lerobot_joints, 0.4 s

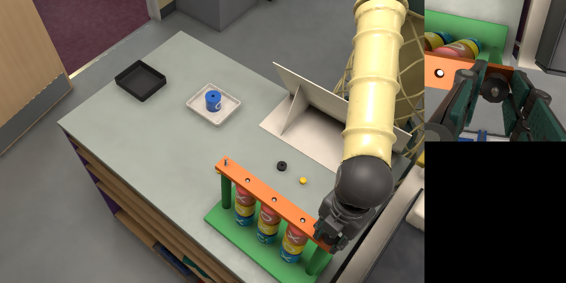R joints 100 -8 21 28 -20 -73 -146, 1031 0 271, 0 0 -100, 28 96 0, 30. Torso joints 819. Camera 1402 -37 1045, -48 -32 -82, -52 85 -3
{"j1.pos": 100.4, "j2.pos": -8.3, "j3.pos": 21.1, "j4.pos": 28.5, "j5.pos": -20.1, "j6.pos": -73.5, "j7.pos": -145.7, "grip.pos": 27, "t1.pos": 818.7}

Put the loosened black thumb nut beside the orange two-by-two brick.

{"j1.pos": 100.2, "j2.pos": -8.4, "j3.pos": 20.8, "j4.pos": 28.0, "j5.pos": -19.7, "j6.pos": -73.8, "j7.pos": -143.7, "grip.pos": 34, "t1.pos": 818.6}
